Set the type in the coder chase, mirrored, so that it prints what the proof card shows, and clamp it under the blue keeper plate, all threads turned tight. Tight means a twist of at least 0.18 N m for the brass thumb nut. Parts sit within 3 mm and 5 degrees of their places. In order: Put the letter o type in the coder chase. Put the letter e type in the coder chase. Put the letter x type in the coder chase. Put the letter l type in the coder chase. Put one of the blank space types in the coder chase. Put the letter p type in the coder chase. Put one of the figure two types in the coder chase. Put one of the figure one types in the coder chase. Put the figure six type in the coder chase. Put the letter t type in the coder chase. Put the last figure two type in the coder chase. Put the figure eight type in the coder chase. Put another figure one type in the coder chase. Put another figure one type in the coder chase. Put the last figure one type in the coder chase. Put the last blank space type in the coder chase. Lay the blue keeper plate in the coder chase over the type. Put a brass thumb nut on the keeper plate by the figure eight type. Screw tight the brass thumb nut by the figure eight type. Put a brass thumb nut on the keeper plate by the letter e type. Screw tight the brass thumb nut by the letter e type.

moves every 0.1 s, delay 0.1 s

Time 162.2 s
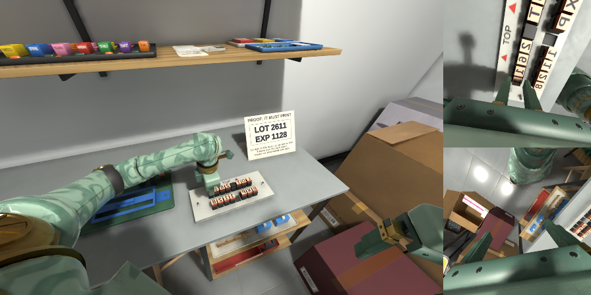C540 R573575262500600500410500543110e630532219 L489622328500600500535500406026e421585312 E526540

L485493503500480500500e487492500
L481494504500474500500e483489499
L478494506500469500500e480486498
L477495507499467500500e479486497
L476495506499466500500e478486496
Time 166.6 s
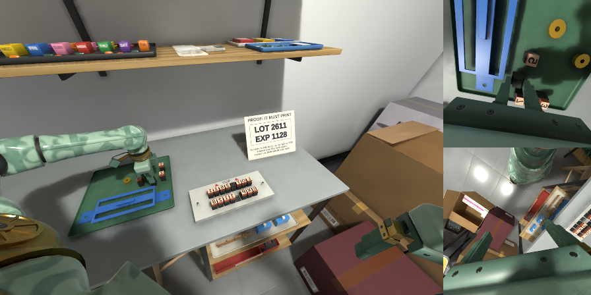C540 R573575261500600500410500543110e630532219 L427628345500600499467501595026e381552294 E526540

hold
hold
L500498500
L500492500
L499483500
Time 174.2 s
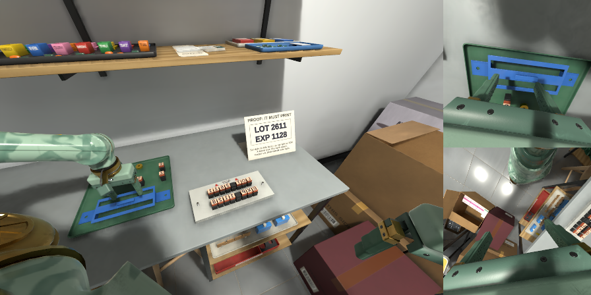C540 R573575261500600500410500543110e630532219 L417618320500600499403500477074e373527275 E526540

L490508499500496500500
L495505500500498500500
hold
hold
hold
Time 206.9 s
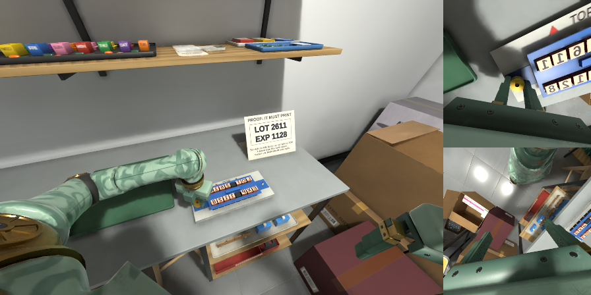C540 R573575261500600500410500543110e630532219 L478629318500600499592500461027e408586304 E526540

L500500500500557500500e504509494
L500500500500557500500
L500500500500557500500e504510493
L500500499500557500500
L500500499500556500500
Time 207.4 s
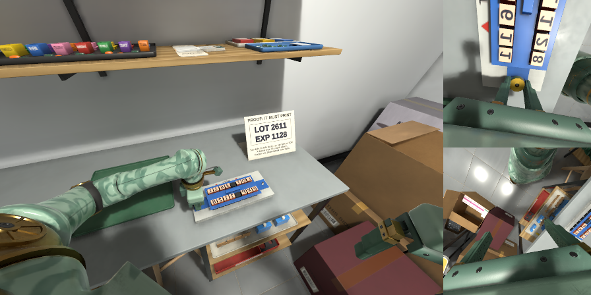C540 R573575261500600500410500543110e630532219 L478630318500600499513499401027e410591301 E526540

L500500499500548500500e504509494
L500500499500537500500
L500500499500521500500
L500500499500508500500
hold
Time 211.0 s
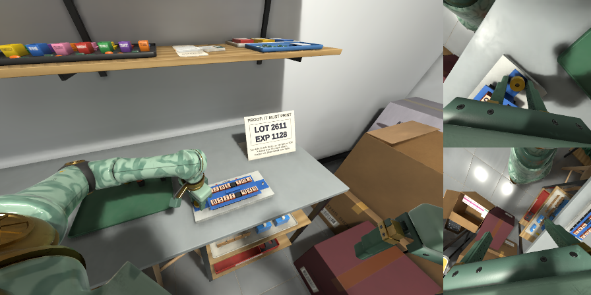C540 R573575261500600500410500543110e630532219 L478630318499600500425500566037e407579308 E526540

L500499500500444500500e500497502
L500499500500452499500
L500500499500462499463
L500500499500479500500
L501500499500493500500
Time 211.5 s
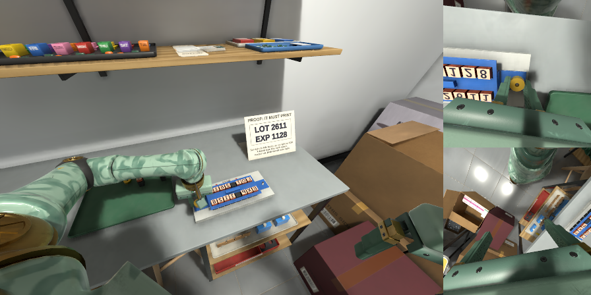C540 R573575261500600500410500543110e630532219 L478630318500600500403500477027e407576309 E526540

L501500499500499500500
L500500499500503500500
L500500499500515500500
L500500499500530500500
L501500499500544500500
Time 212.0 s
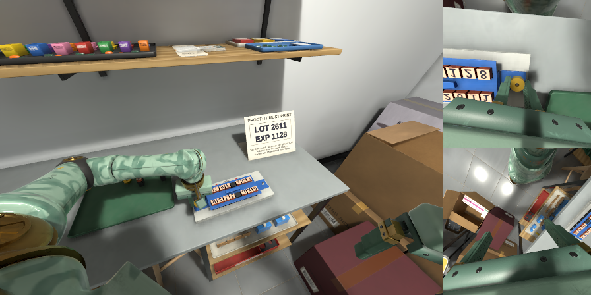C540 R573575261500600500410500543110e630532219 L478630318500600500401500488027e406576309 E526540

L501500499500553500500e502507497
L500500499500557500500
L500500499500558500500
L500500499500558500500
L500500499500557500500e502507497
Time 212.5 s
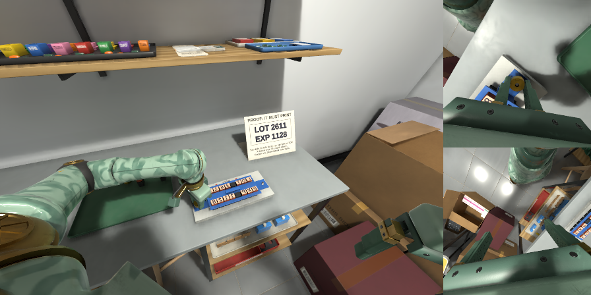C540 R573575261500600500410500543110e630532219 L478630318500600499434500575027e407578308 E526540

L500500499500557500500
L500500499500558500500
L500500500500557500500
L500500500500557500500e502507496
L500500500500557500500
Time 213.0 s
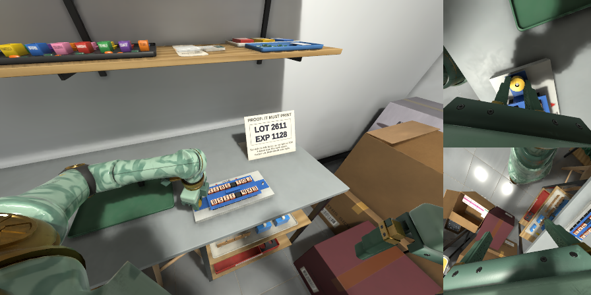C540 R573575261500600500410500543110e630532219 L478630318500600499531501595027e407581307 E526540

L500500500500558500500
L500500500500557500500e502507496
L500500500500557500500
L500500500500557500500
L500500500500557500500e502508495
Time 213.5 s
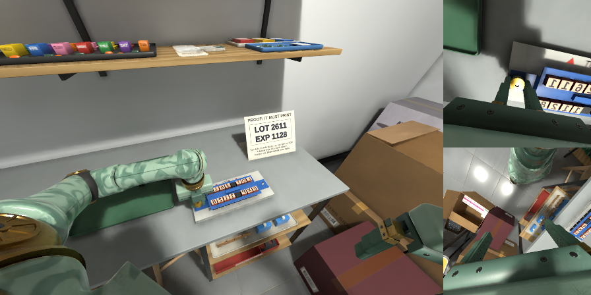C540 R573575261500600500410500543110e630532219 L478630318500600499598500522027e408584305 E526540

L500500500500557500500
L500500500500557500500
L500500500500558500500e502508495
L500500500500557500500
L500500500500557500500
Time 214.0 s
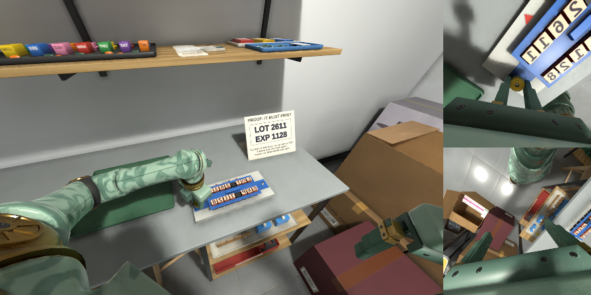C540 R573575261500600500410500543110e630532219 L478630318499600500568500427027e409588303 E526540

L500500500500558500500e503510493
L500500500500557500500
L500500500500556500500
L500500499499548500500e504509494
L500500499499537500500
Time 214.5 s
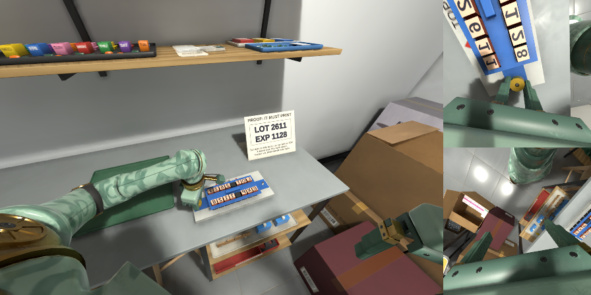C540 R573575261500600500410500543110e630532219 L478630318500600500483500402027e411592300 E526540

L500500499500521500500
L500500499500508500500
hold
hold
L500500499500500500510
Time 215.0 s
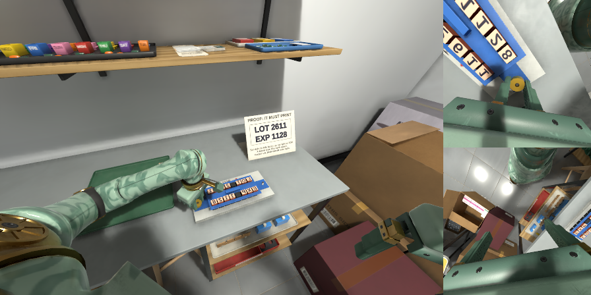C540 R573575261500600500410500543110e630532219 L478630318500600500449500414027e412594298 E526540

hold
hold
hold
L500500500500497500500
L500500500500485500500
L500499500500470500500
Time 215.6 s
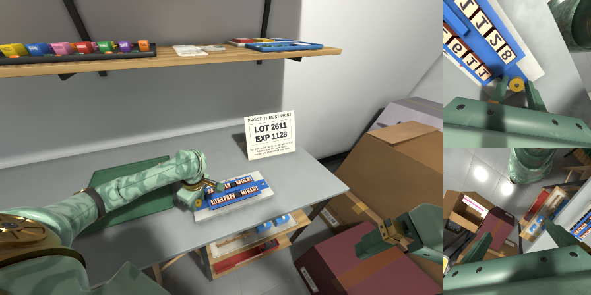C540 R573575261500600500410500543110e630532219 L478630318500600500450500413037e412594298 E526540

L500499500500456500500e496493505
L500499500500447500500
L500499500500443500500
L500500500500442500500e496492505
L500500499500442499500
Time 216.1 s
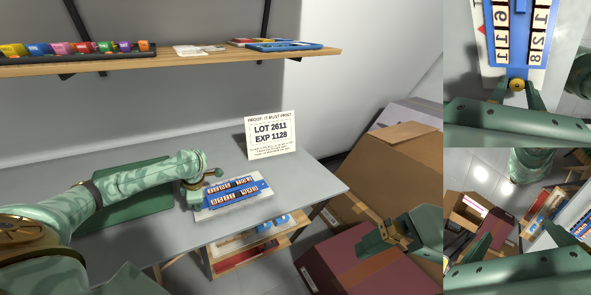C540 R573575261500600500410500543110e630532219 L478630318499600500527500404037e410590302 E526540

L500499499500442500500
L499499500500443500500e498493504
L500500500500442500500
L500500500500442500500
L500499500500443500500e499494504
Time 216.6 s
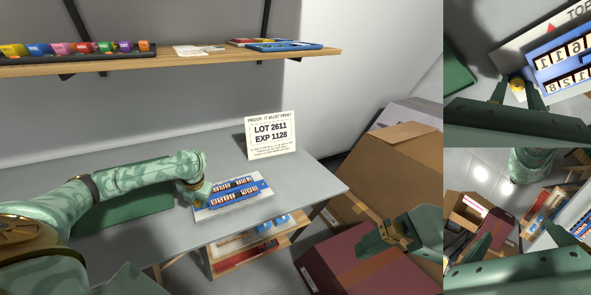C540 R573575262500600500410500543110e630532219 L478630318500600499597500475037e408586304 E526540

L500499499500443500500
L500499499500442500500
L500499500500442500500e499495504
L500500500500442500500
L500500500500443500500
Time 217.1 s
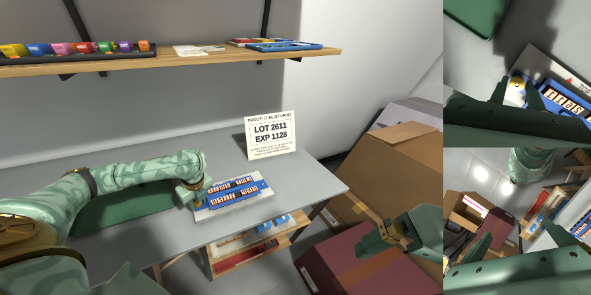C540 R573575261500600500410500543110e630532219 L478630318500600500570500572037e408583306 E526540

L500499500500443500500
L500499499500442500500e500496502
L499500499500442500500
L500500500500443500500
L500499500500444500500
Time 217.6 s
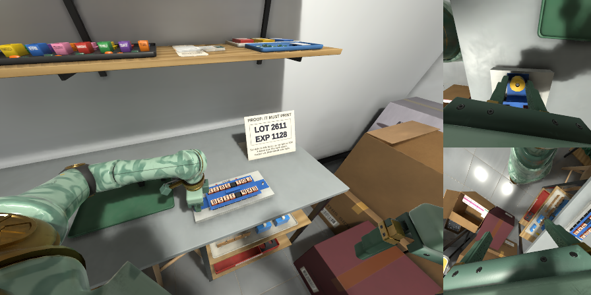C540 R573575261500600500410500543110e630532219 L478630318500600500473500596037e407580307 E526540

L500499500500451500500
L500499499500462500463
L500500499500478500500e500501499
hold
hold
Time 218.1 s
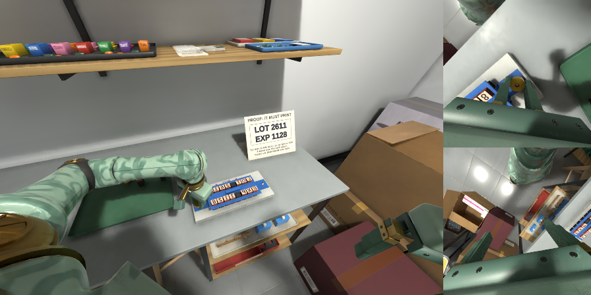C540 R573575261500600500410500543110e630532219 L478630318499600500414499551027e407578309 E526540

L500500499499503499500
L500500499499515499500
L500500499500529500500
L500500499500542500500
L500500499500551500500
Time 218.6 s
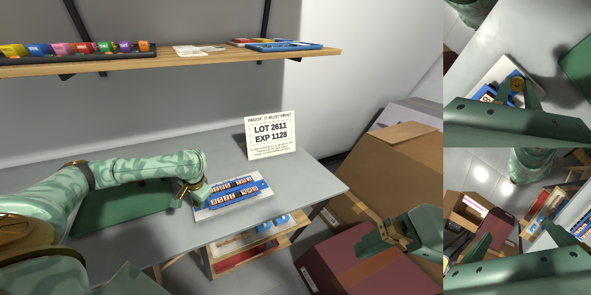C540 R573575262500600500410500543110e630532219 L478630318500600500426500567027e407579308 E526540

L500500499500554500500e501507497
L500500500500555500500
L500500500500555500500
L500500500500555500500e501506496
L500500500500555500500
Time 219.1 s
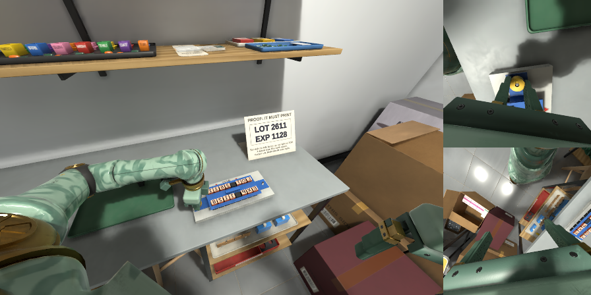C540 R573575261500600500410500543110e630532219 L478630318500600500503500600027e407581307 E526540

L500500500500555500500
L500500500500555500500e502506497
L500500500500555500500
L500500500500555500500
L500500500500555500500e502507496
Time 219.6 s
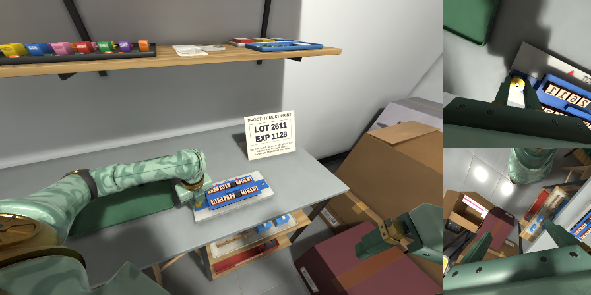C540 R573575261500600500410500543110e630532219 L478630318500600500590500543027e408584305 E526540

L500500500500551500500
L500500500500546500500
L500500500500540500500e503505496
L500500500500535500500
L500500500500530500500
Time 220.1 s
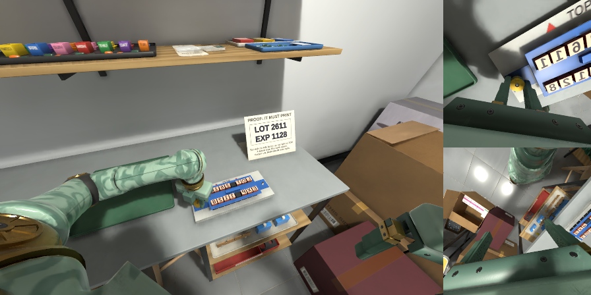C540 R573575261500600500410500543110e630532219 L478630318500600499591500459027e408587303 E526540

L500500500500527500500
L500500500500524500500
L500500500500521500500e502505497
L500500500500514500500
hold
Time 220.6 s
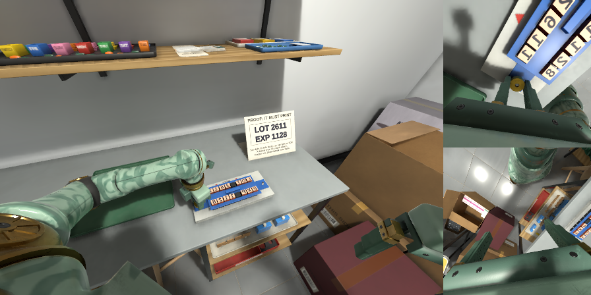C540 R573575262500600500410500543110e630532219 L478630318500600499565499424027e409588302 E526540

hold
L499500499500502500510
hold
hold
hold
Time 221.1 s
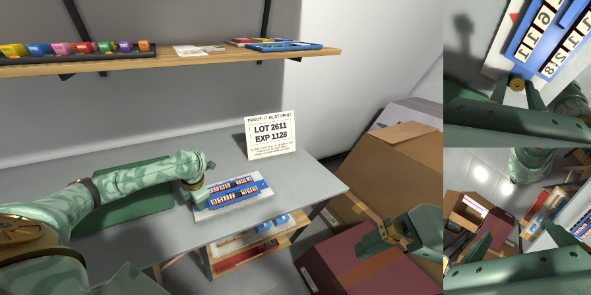C540 R573575261500600500410500543110e630532219 L478630318500600499561499421038e409589302 E526540

L501498500
L500492500
L500485500
L500478500
L499474500500499500503
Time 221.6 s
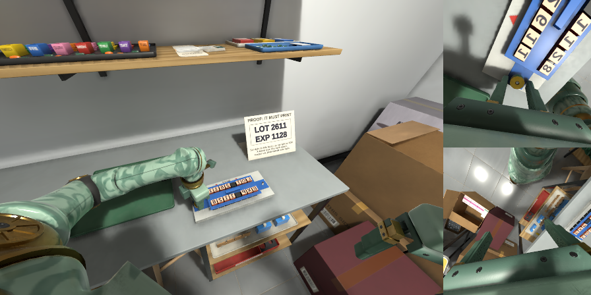C540 R573575261500600500410500543110e630532219 L478627318500600499560499420038e409587304 E526540

L491477503500496500500
L482483506500491500500
L470489511500483500500
L460492514500477500500e465479485
L450494517500473500500e458473478
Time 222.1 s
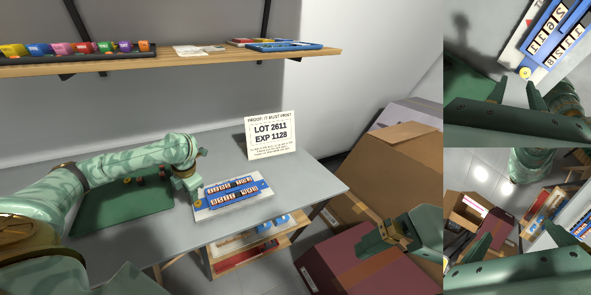C540 R573575261500600500410500543110e630532219 L471617321500600500570500429041e402577306 E526540

L443496520500470500500e456463474
L440497522500468500500
L440498521500467501500
L441499521500467501500
L441500522500467500500
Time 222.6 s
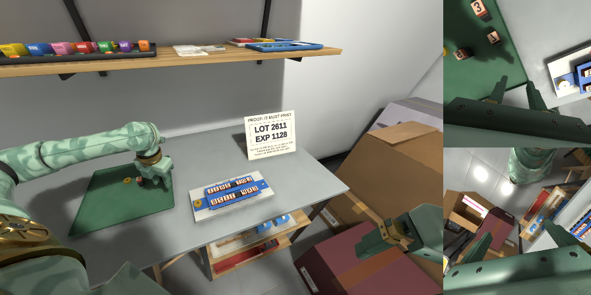C540 R573575261500600500410500543110e630532219 L443615330500600499597500476041e381555293 E526540

L441500522501468500500
L441501522501468500500
L447503519500471500500
L453504517500474500500
L463506513500479501500
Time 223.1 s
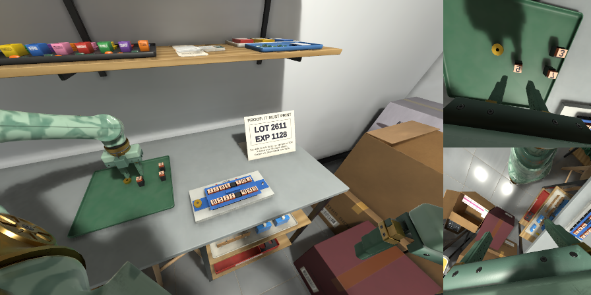C540 R573575261500600500410500543110e630532219 L415616341500600499596500528041e378528288 E526540

L471507510500484501500
L479509506500489501500
L486510504501492500500
L492508503501495500500
L496506502
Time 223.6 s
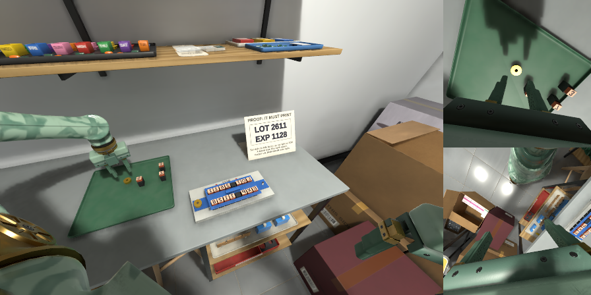C540 R573575261500600500410500543110e630532219 L398620346500600499582500558041e378529288 E526540

hold
hold
hold
hold
hold
L500505499
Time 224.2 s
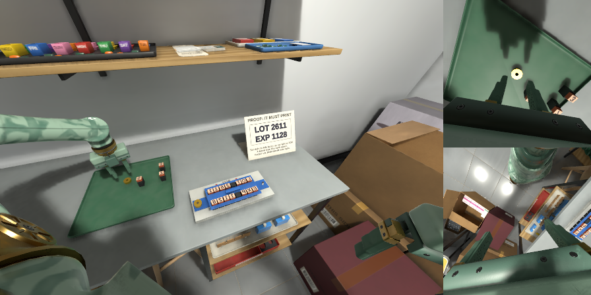C540 R573575261500600500410500543110e630532219 L397622347500600500581500559041e378530288 E526540

L500511499
L500517499
L500521500
L500522500
L500519500
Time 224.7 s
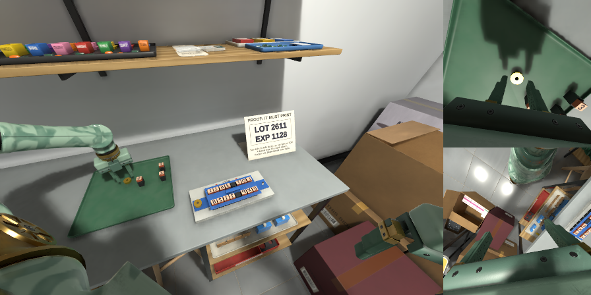C540 R573575261500600500410500543110e630532219 L397630347500600500581500559041e377535289 E526540

L500513499
L500508499
hold
L500500500500500500460
hold
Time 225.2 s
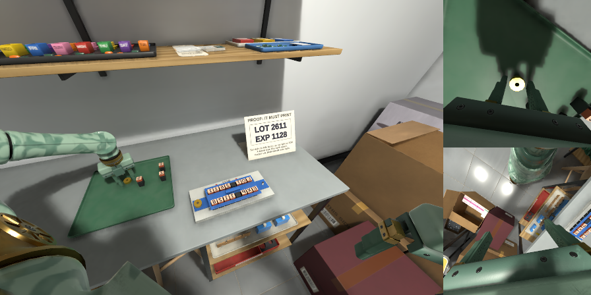C540 R573575261500600500410500543110e630532219 L397635347500600500581500559040e377541289 E526540

hold
hold
L500498500
L500492500
L500483500
L500469499
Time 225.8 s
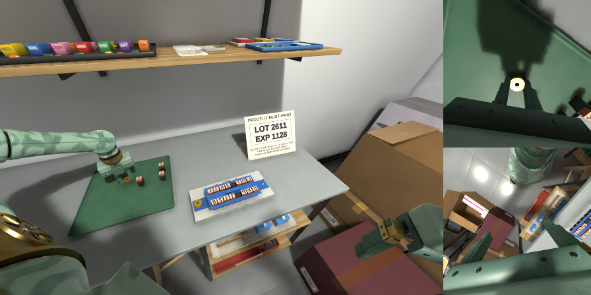C540 R573575261500600500410500543110e630532219 L397634347500600500581500559027e378540289 E526540

L501461499500499500500
L507469501500495500500
L516483503499489500500
L528492505499482500500
L538495505499476500500
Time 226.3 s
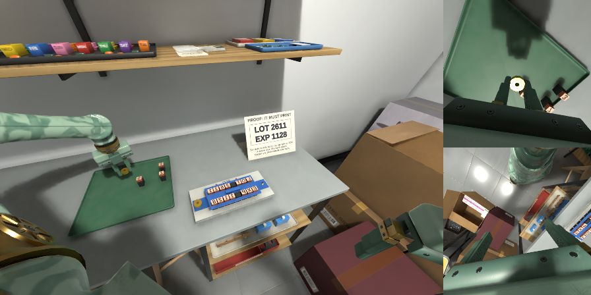C540 R573575261500600500410500543110e630532219 L402620348499600499574501568027e378530288 E526540

L547495505500469500500
L552496504500465500500e507568508
L554496504501463500500
L557496504501464500500
L558497501500464500500
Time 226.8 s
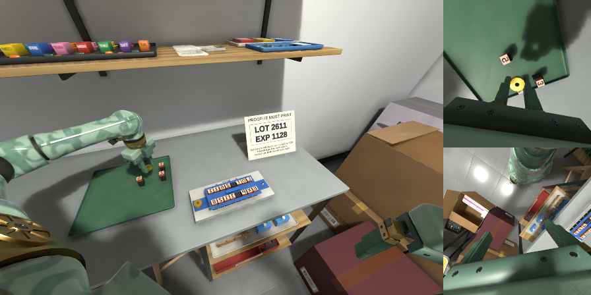C540 R573575261500600500410500543110e630532219 L427617351500600500524501597027e381556293 E526540

L558497499500463500500
L556497498500463500500
L556497497500463499500
L556498496500464499500
L556498494500464500500
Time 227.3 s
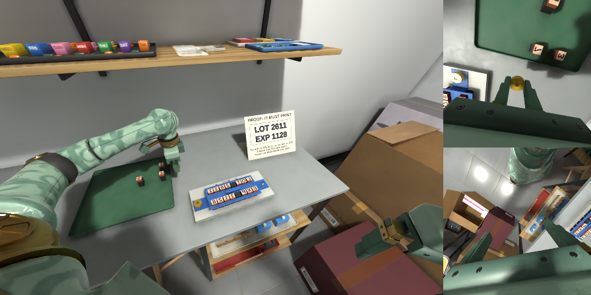C540 R573575261500600500410500543110e630532219 L457616350500600499460500592027e398570306 E526540

L555499494500463500500
L556499493500463499500e541506519
L555499493500463499500e542505517
L555499492500463499500e544502516
L555500492501463499500
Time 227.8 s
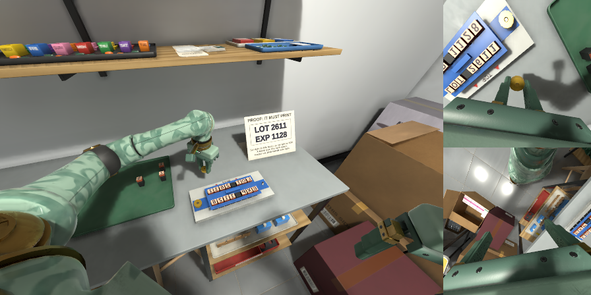C540 R573575261500600500410500543110e630532219 L486616347499600499412500548027e419573318 E526540

L556501492501464499500
L556501493500464500500
L555501493500464499500
L555501493501463499500e550497502
L554502493501464499500e550497498
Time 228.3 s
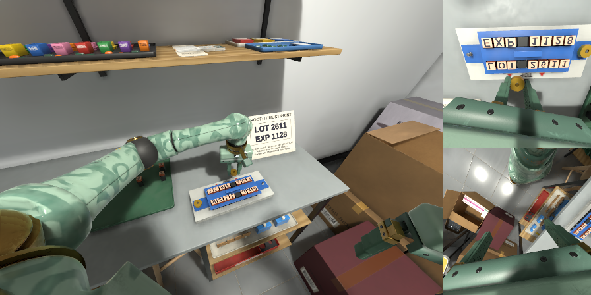C540 R573575261500600500410500543110e630532219 L512617344499600499400499491027e444570324 E526540

L549503494500467499500e548496495
L543503496500471499500
L535504497500476499500
L527504498501482499500
L519505499501487499500
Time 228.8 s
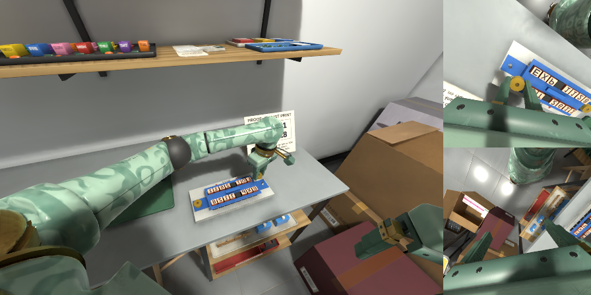C540 R573575261500600500410500543110e630532219 L538619342499600499422499437027e468568321 E526540

L513506499501491499500
L507504499500495499500
L503501500500497500500
L501500500
hold
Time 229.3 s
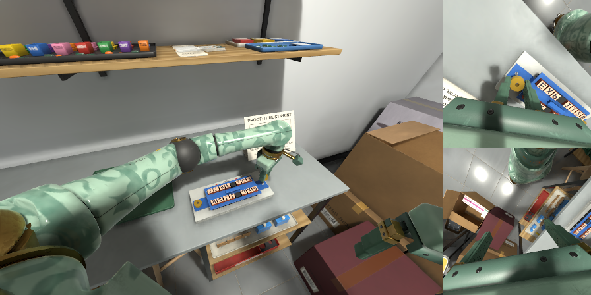C540 R573575261500600500410500543110e630532219 L543621342500600500430500428027e474568319 E526540

hold
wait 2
L500503500
L500508500
L500512499
L500513500
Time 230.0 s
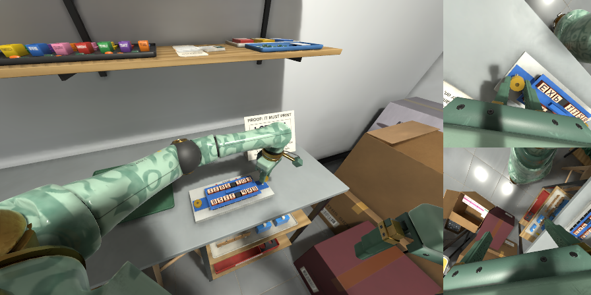C540 R573575261500600500410500543110e630532219 L543623342499600500431499428027e475568319 E526540

L500510500500500499500
L500508500
L499506500
L500506499
L500504500
